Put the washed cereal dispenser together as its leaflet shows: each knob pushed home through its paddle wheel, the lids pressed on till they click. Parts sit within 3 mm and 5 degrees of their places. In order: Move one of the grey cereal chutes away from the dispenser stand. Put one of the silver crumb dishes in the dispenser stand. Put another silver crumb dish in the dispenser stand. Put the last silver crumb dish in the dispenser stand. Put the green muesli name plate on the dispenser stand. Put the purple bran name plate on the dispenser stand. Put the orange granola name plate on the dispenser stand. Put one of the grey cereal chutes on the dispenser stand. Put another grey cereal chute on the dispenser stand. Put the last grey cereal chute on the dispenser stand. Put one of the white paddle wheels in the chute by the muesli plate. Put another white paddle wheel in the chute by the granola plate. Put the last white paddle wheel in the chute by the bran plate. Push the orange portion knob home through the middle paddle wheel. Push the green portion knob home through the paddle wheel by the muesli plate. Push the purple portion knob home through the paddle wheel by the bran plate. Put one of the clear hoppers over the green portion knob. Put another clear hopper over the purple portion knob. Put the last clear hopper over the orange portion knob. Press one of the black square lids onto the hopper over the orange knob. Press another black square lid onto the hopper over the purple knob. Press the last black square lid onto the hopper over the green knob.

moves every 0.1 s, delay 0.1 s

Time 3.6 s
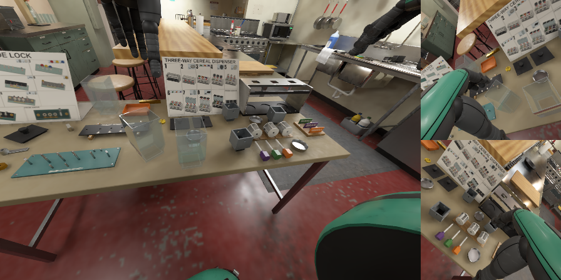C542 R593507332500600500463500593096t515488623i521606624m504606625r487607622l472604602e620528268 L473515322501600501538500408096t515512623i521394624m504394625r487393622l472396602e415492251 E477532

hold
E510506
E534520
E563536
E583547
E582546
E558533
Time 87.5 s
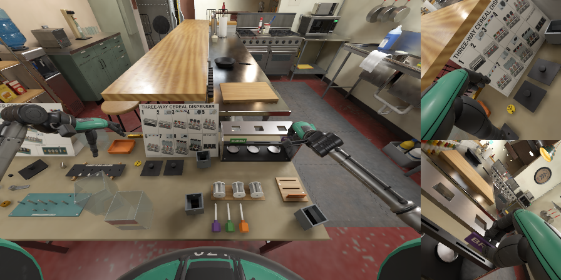C546 R594612364518591538502460592000t516539624i524554625m507553626r490543556l478541551e612575242 L402597340500600500458500409096t515512623i521394624m504394625r487393622l472396602e387577241 E500545

R501512498504489500500
R500507499
R500503500496499500500
R500501502490500500500
R501499505485501501500
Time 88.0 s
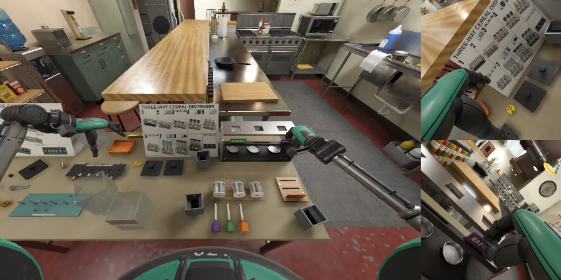C546 R593616364513589543491458590000t516539624i524554625m507553626r490543556l478541551e614573240 L402597340500600500458500409096t515512623i521394624m504394625r487393622l472396602e387577241 E500545

R501500507483500501500
R501500508482500501500
R501500508482500501500
R498500508483500502500
R497501507487499504500
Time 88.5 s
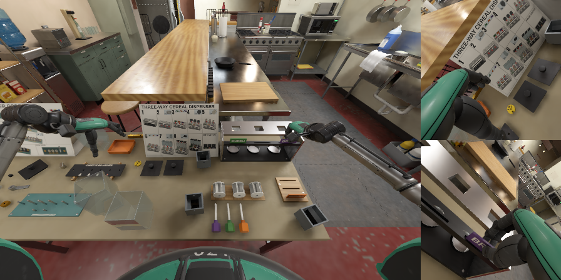C546 R594617366511598516491485599000t516539624i524554625m507553626r490543556l478541551e614567253 L402597340500600500458500409096t515512623i521394624m504394625r487393622l472396602e387576241 E500545

R500503504492499509500
R505505501497500512500
R505504500500500510500t500512497i498495498m499493497
R504503500
hold
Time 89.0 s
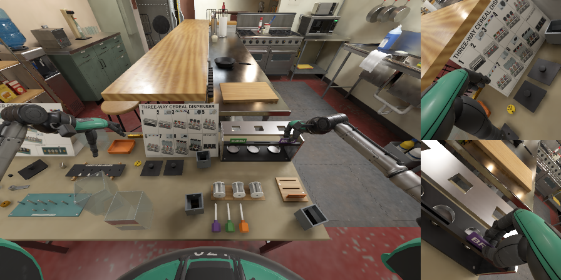C546 R594618368497600503491497600000t516539624i524554625m507553626r490543556l478541551e611567259 L402597340500600500458500409096t515512623i521394624m504394625r487393622l472396602e387577241 E500545

hold
hold
hold
Rt500509497i500496498m499495497
Rt500503499i500499499m500498499
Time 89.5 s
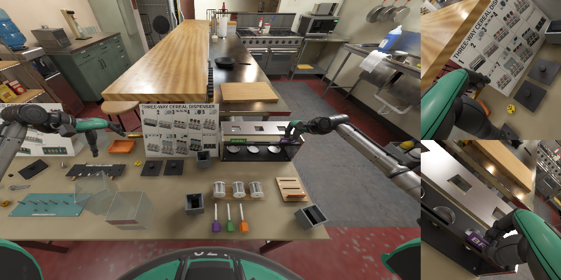C546 R594618368496600503491496599000t515539625i523554625m507553626r490543556l478541551e611567259 L402597340500600500458500409096t515512623i521394624m504394625r487393622l472396602e387577241 E500545

Rt500499500i500501500m500501500
Rt500499500i499501500m500501500
Rt500498500i499502500m500502500
Rt500498500i500503500m500502500
Rt500495500i500506501m500507500r500499501l500499501
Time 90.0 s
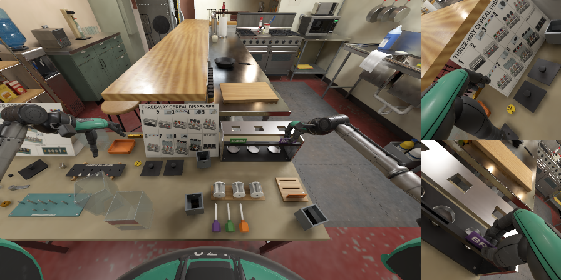C546 R594619368496600503491496600003t516537625i523556625m507554626r490543556l478541551e611568258 L402597340500600500458500409096t515512623i521394624m504394625r487393622l472396602e387577241 E500545

Rt500494499i501506500m499508499r501497503l501498503
Ri501503500r500498506l501498505
Rt500498500
Rr500500503
Rr500500502l500500502
